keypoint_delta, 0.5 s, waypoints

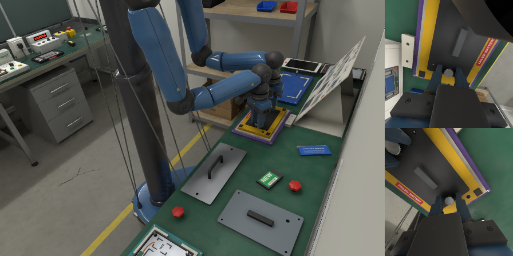R 213 691 899, 0 100 0, 45 0 -90, 31. L 286 690 1008, 0 100 0, -89 0 45, 31. Base. Camera 1537, -5 61 79, 100 9 0

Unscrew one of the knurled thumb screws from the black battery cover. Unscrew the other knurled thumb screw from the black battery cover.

R501500500527500484470500516 L500500500533500504468500496 B500500500
